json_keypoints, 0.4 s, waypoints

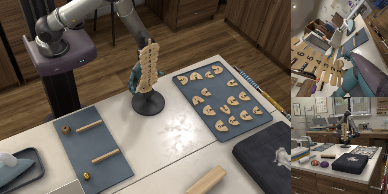R 439 277 1006, 100 2 -4, 1 -98 -17, 96, tips 13 -25 116, 21 119 116, 4 119 117, -13 119 114, -28 113 96. Base. Camera 1214 -190 1950, -57 33 -75, 49 87 1
{"arm": {"points": [318.9, 274.7, 1011.2, 437.9, 334.5, 1016.0, 439.6, 220.3, 996.1], "thumb": [13.0, -25.4, 115.6], "index": [21.3, 118.9, 115.7], "middle": [3.9, 119.2, 117.5], "ring": [-12.6, 119.4, 113.9], "little": [-27.7, 113.2, 95.8]}, "base": [0.0, 0.0, 0.000]}

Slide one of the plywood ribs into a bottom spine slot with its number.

{"arm": {"points": [307.1, 272.2, 1012.2, 425.7, 332.5, 1017.2, 428.1, 218.6, 997.5], "thumb": [13.8, -25.4, 115.3], "index": [21.4, 118.4, 115.9], "middle": [4.0, 119.5, 117.2], "ring": [-12.6, 119.1, 113.9], "little": [-28.5, 115.8, 93.0]}, "base": [-0.1, -0.5, 0.000]}
